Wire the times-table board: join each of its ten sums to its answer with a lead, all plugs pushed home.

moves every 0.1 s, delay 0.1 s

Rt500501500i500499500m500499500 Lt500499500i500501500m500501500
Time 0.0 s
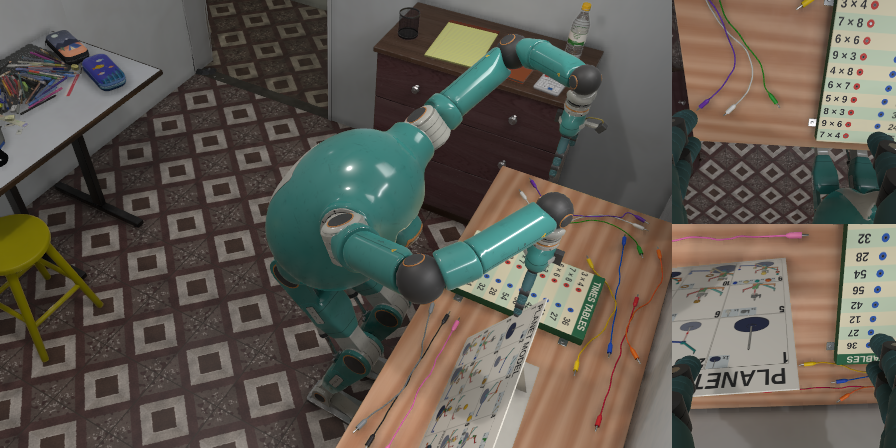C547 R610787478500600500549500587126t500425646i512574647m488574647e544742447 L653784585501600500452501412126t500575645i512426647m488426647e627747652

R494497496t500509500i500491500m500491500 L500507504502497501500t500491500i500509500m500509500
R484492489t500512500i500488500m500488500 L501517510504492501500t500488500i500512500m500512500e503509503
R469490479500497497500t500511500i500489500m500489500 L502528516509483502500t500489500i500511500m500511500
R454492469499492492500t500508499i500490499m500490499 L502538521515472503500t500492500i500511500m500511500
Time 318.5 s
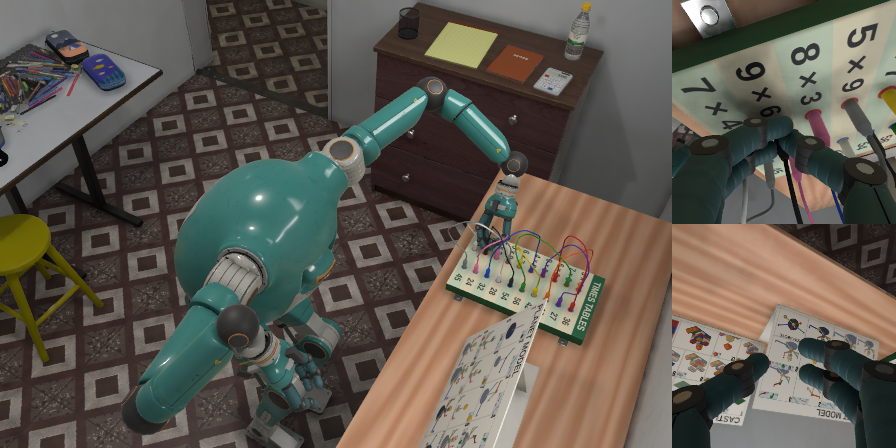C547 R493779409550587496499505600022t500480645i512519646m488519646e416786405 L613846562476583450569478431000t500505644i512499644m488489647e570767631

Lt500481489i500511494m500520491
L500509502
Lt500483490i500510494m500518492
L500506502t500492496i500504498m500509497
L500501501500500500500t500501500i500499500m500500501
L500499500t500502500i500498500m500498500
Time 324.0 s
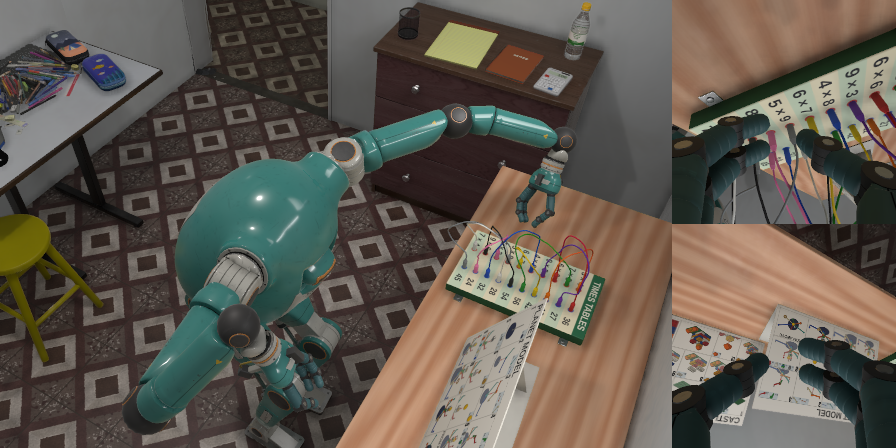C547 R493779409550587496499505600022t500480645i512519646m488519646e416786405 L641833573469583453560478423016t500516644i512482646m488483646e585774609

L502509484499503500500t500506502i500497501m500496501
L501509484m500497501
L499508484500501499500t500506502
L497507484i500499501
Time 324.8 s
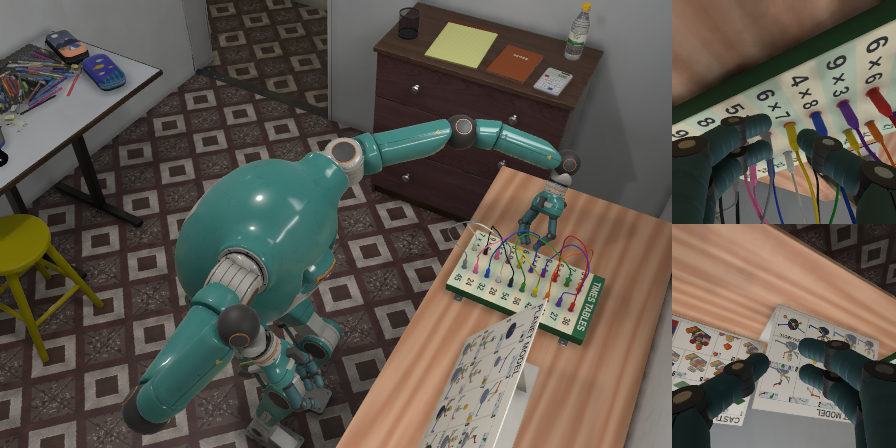C547 R493779409550587496499505600022t500480645i512519646m488519646e416786405 L640841559467582454556478420019t500519645i512482647m488483647e587778603

L496502493
hold
hold
L497504494
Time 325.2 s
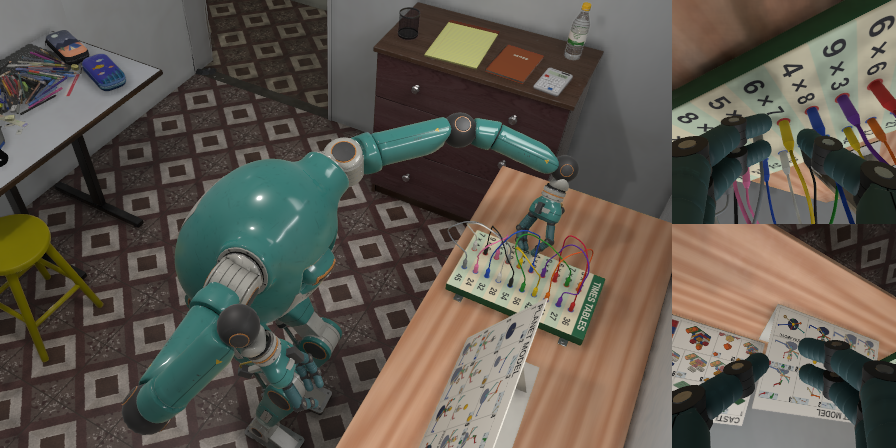C547 R493779409550587496499505600022t500480645i512519646m488519646e416786405 L638842555467582454556477420019t500519645i512482647m488483647e587777604

L494507489
L493508487e500497499
L494507488e501496497
L496504491e501499498
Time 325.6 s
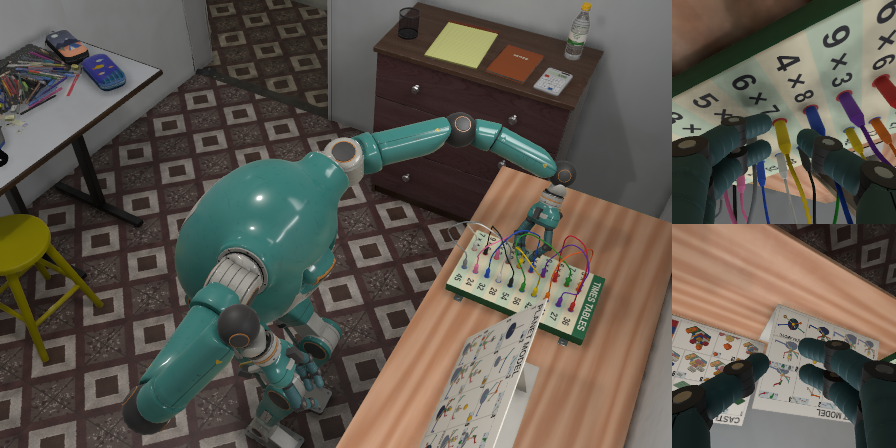C547 R493779409550587496499505600022t500480645i512519646m488519646e416786405 L636844551467582454556478420019t500519645i512482647m488483647e587776604

L498503494
hold
Lt500505502
Lt500506502
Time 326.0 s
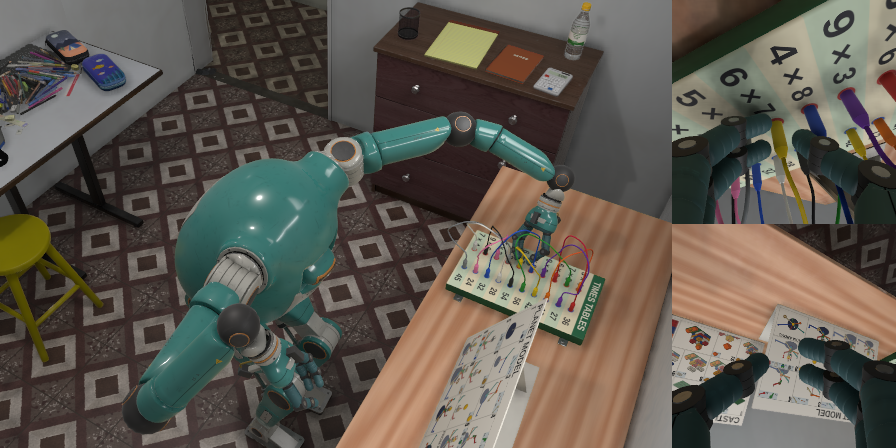C547 R493779410550587496499505600022t500480645i512519646m488519646e416786405 L635845549468583454556478420015t500515644i512482647m488483647e587776603

Lt500499502i500505500m500505500
hold
Lt500498501i500505500m500505500
Lt500496501i500506500m500500499
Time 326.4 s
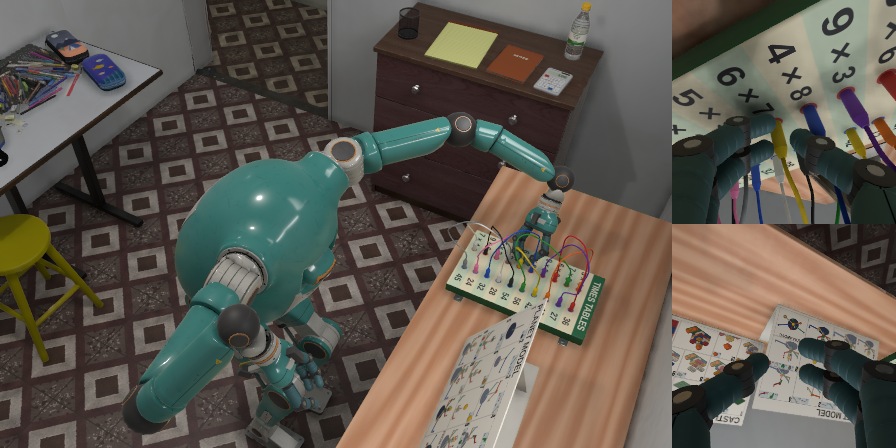C547 R493779410550587496499505600022t500480645i512519646m488519646e416786405 L635845549467582454556477420010t500513645i512486647m488485647e587776603

Lt500495500i500505500m500500499
Lt500495500i500506500
Lt500494500i500506500
Lt500495500i500506500m500501500
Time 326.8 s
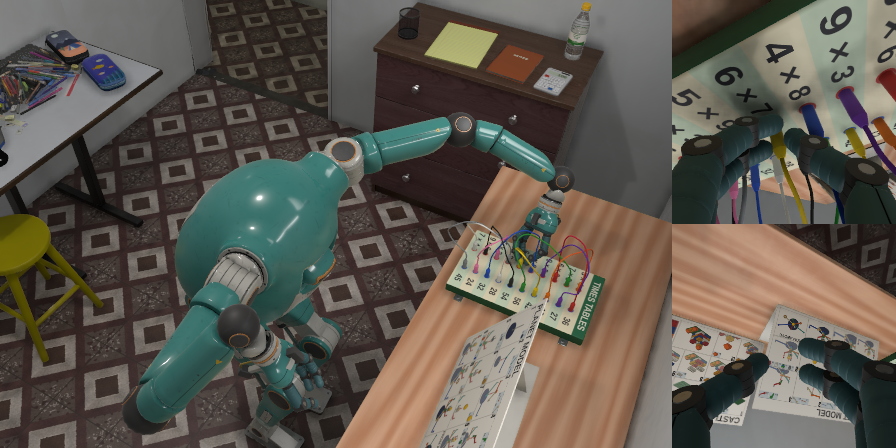C547 R493779409550587496499505600022t500480645i512519646m488519646e416786405 L635845549467582454556477420003t500508646i512492647m488484646e587776603

Lt500495500i500506500m500500501
Lt500496498i500503498m500502499
Lt500491495i500507496m500508497
Lt500489493i500508495m500510496
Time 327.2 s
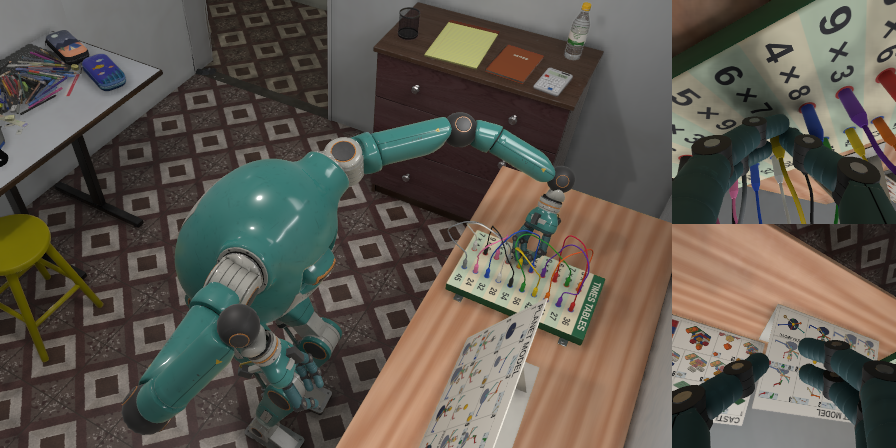C547 R493779409550587496499505600022t500480645i512519646m488519646e416786405 L635845549467582454556477420000t500505646i512496648m488483647e587776603

Lt500490494m500509497
Lt500490495i500508496m500509497
hold
Lt500490495i500509496m500509497
